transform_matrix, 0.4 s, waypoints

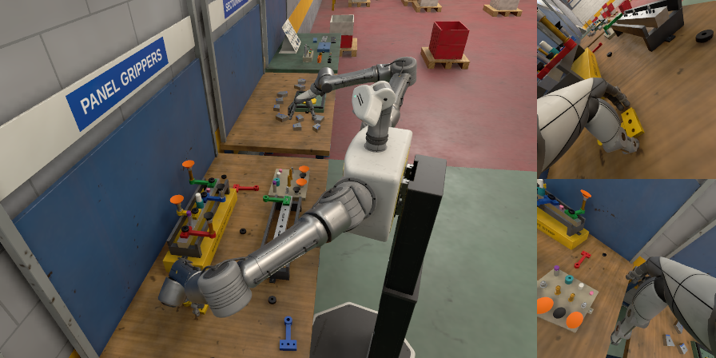R 501 -550 333, 0 0 -100, 98 20 0, 104, tips 9 -10 133, 25 112 135, 6 113 135, -11 113 131. L 526 406 23, 0 -1 -100, -16 99 0, 67, tips 12 -9 134, 25 -92 136, 7 -93 135, -11 -43 71. Base. Camera -73 989 1134, 37 -72 -58, -90 -42 -5
right matrix: -0.200 0.980 -0.001 0.501 0.980 0.200 0.000 -0.550 0.000 -0.001 -1.000 0.333; gripper: 0.104; thumb: 0.009 -0.010 0.133; index: 0.025 0.112 0.135; middle: 0.006 0.113 0.135; ring: -0.011 0.113 0.131
left matrix: -0.986 -0.165 -0.001 0.526 -0.165 0.986 -0.005 0.406 0.002 -0.005 -1.000 0.023; gripper: 0.067; thumb: 0.012 -0.009 0.134; index: 0.025 -0.092 0.136; middle: 0.007 -0.093 0.135; ring: -0.011 -0.043 0.071
base: 0.000 0.000 0.000

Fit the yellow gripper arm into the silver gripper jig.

right matrix: -0.200 0.980 -0.002 0.501 0.980 0.200 0.000 -0.550 0.001 -0.002 -1.000 0.333
left matrix: -0.986 -0.165 0.001 0.525 -0.165 0.986 -0.004 0.407 0.000 -0.004 -1.000 0.017; thumb: 0.012 -0.010 0.134; middle: 0.007 -0.091 0.135; ring: -0.011 -0.043 0.072
